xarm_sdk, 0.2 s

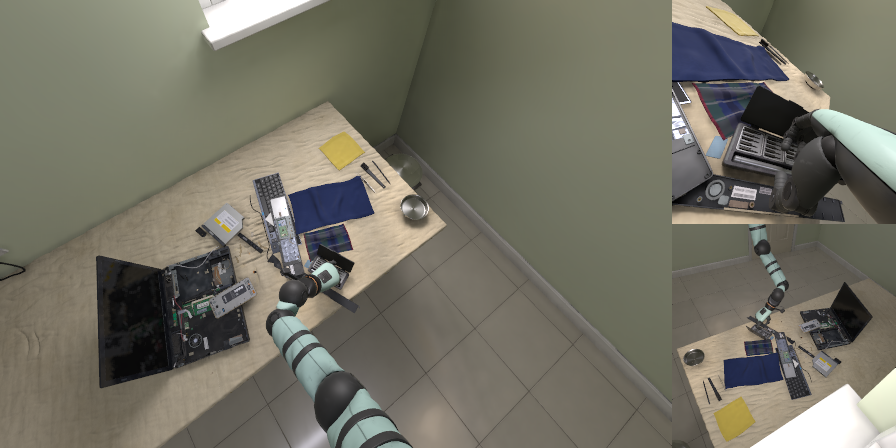R 414 -111 795, 0 0 -100, 9 -100 0, 16, tips 15 25 108, 23 68 110, 5 44 74, -11 40 66, -27 37 59. Base. Camera 246 -34 1726, 30 -22 -93, -59 -81 0
arm.set_servo_cartesian([413.8, -110.8, 794.6, 180.0, 0.2, 5.2])
arm.set_gripper_position(144)
arm.move_thumb(15.5, 24.7, 108.2)
arm.move_index(22.8, 68.0, 110.1)
arm.move_middle(5.0, 43.8, 73.9)
arm.move_ring(-11.3, 40.1, 65.8)
arm.move_little(-27.0, 37.4, 59.0)
base.move(0.0, 0.0, 0.0)

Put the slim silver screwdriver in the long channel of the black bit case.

arm.set_servo_cartesian([408.7, -99.7, 826.6, 178.9, -0.2, 11.7])
arm.set_gripper_position(153)
arm.move_thumb(15.5, 23.8, 108.2)
arm.move_index(23.3, 68.0, 110.4)
arm.move_middle(5.0, 43.8, 74.0)
arm.move_ring(-11.5, 40.1, 65.9)
arm.move_little(-27.3, 37.3, 59.1)
base.move(0.1, -0.1, 0.0)
